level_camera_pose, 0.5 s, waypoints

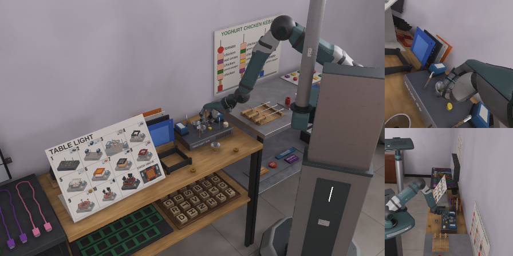R 38 927 1485, -32 94 -6, -82 -25 51, 13, tips 15 33 124, 23 61 125, 6 61 125. Base. Camera 1033, -2 54 84, 100 3 0
R510732621468594494418475551013t500500500i500500500m500500500 B500500500

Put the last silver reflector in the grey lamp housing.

R526716641470595500425476561013i500501500
